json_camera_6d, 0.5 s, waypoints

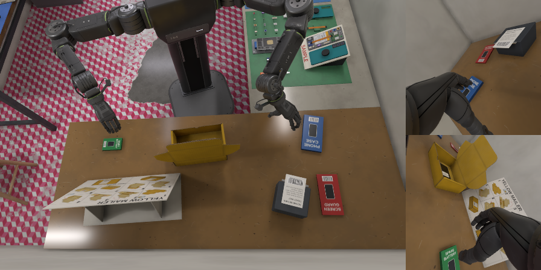R -374 -48 1084, -1 55 84, 63 65 -42, 55, tips 13 5 104, 18 73 105, 3 73 105, -11 74 102, -23 76 91. L 321 -52 1043, 8 44 90, -84 -46 30, 81, tips 12 17 100, 18 -92 103, 4 -95 102, -10 -96 99, -24 -94 82. Base. Camera 1089, -11 -37 -92
{"right": {"position": [-0.374, -0.048, 1.084], "rotation": [0.777, -0.525, 0.348, 0.630, 0.654, -0.419], "gripper": 0.055, "thumb": [0.013, 0.005, 0.104], "index": [0.018, 0.073, 0.105], "middle": [0.003, 0.073, 0.105], "ring": [-0.011, 0.074, 0.102], "little": [-0.023, 0.076, 0.091]}, "left": {"position": [0.321, -0.052, 1.043], "rotation": [-0.540, 0.773, -0.332, -0.838, -0.459, 0.295], "gripper": 0.081, "thumb": [0.012, 0.017, 0.100], "index": [0.018, -0.092, 0.103], "middle": [0.004, -0.095, 0.102], "ring": [-0.010, -0.096, 0.099], "little": [-0.024, -0.094, 0.082]}, "base": [0.000, 0.000, 0.000]}

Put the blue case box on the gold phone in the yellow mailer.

{"right": {"position": [-0.374, -0.048, 1.084], "rotation": [0.777, -0.525, 0.349, 0.630, 0.654, -0.419], "gripper": 0.055, "thumb": [0.012, 0.005, 0.104], "index": [0.017, 0.073, 0.106], "middle": [0.003, 0.073, 0.105], "ring": [-0.011, 0.074, 0.102], "little": [-0.023, 0.076, 0.092]}, "left": {"position": [0.461, -0.026, 1.063], "rotation": [-0.222, 0.885, -0.410, -0.969, -0.153, 0.196], "gripper": 0.081, "thumb": [0.012, 0.017, 0.100], "index": [0.018, -0.096, 0.100], "middle": [0.004, -0.095, 0.102], "ring": [-0.010, -0.096, 0.098], "little": [-0.024, -0.094, 0.082]}, "base": [0.000, 0.000, 0.000]}
